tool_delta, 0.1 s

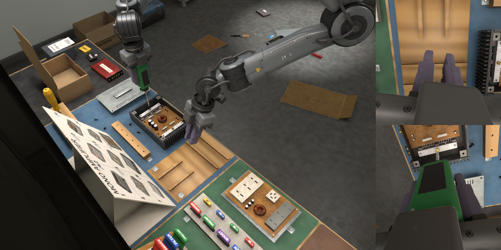R -213 670 837, 1 100 -1, -77 0 -64, 46. L -36 735 595, -29 94 -17, -51 0 86, 17. Base. Camera 868, -5 75 66, 100 7 0

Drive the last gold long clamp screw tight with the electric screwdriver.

R500500501500500500491 L500500500500500500500 B500500500
